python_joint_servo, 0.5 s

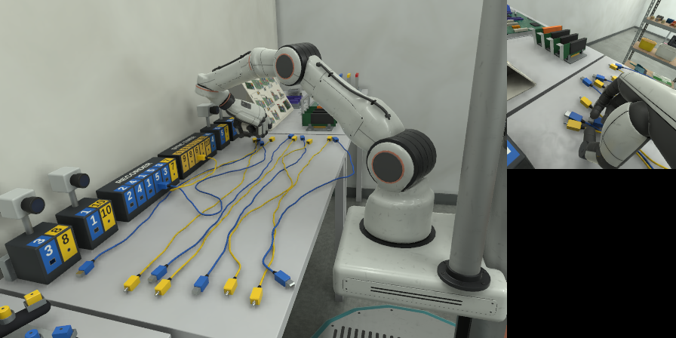R joints 27 49 57 -76 110 112, 588 -468 28, 10 -35 -93, -95 -31 1, 7, tips 24 46 154, 25 88 157, 9 61 105, -14 57 94, -30 55 85. Torso joints 344. Base. Camera 86 826 429, 35 -87 -36, -94 -34 -8
arm.servo_j([0.471, 0.851, 0.999, -1.320, 1.928, 1.951])
arm.gripper.move(0.007)
arm.move_thumb(0.024, 0.046, 0.154)
arm.move_index(0.025, 0.088, 0.157)
arm.move_middle(0.009, 0.061, 0.105)
arm.move_ring(-0.014, 0.057, 0.094)
arm.move_little(-0.030, 0.055, 0.085)
torso.move(0.344)
base.move(0.000, 0.000, 0.000)

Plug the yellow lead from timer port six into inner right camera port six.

arm.servo_j([0.486, 0.798, 1.102, -1.269, 1.731, 1.966])
arm.gripper.move(0.008)
arm.move_index(0.025, 0.087, 0.157)
arm.move_middle(0.009, 0.062, 0.105)
